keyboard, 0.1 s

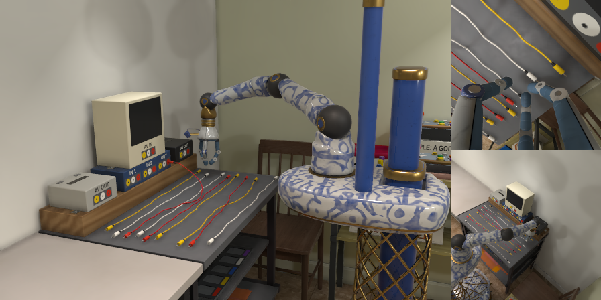R -83 542 1931, -3 99 -17, 22 17 96, 23, tips 0 -34 146, 10 6 147, -10 6 147. Base. Camera 608, 0 25 97, 100 2 0

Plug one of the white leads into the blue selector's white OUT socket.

> a1 x1
